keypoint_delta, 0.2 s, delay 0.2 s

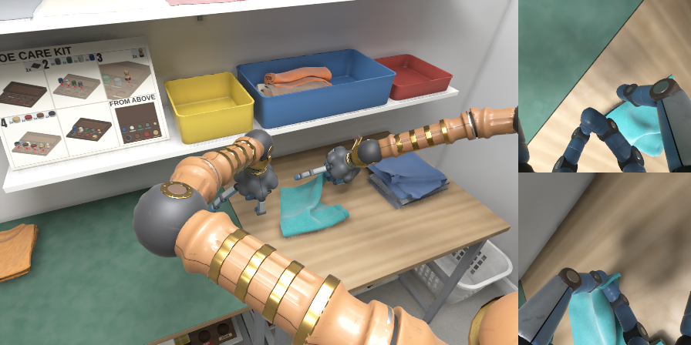R 273 829 1017, -29 76 59, 25 65 -72, 0, tips 0 -8 178, 139 0 161, -2 11 177, -138 0 161. L -10 764 782, -3 96 26, -31 -26 92, 48, tips 0 38 179, 140 0 161, -1 -30 179, 23 0 138. Base. Camera 920, 0 64 77, 100 -1 0

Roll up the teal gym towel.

R511521520495489508495491510t500512493i501500499m502486492r499500499 L500500500500500500500500500t500500500i500500500m500500500r500500500 B500500500
